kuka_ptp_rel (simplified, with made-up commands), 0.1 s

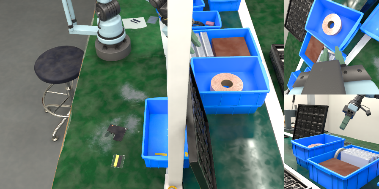R joints -52 -8 109 21 62 -1, 193 359 201, 4 56 -83, 75 -57 -35, 24. Camera 1104 389 927, -67 -17 -73, -18 98 -6

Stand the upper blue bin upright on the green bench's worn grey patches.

PTP_REL {A1 -1.15, A2 1.09, A3 1.05, A4 0.08, A5 -1.05, A6 -5.96}
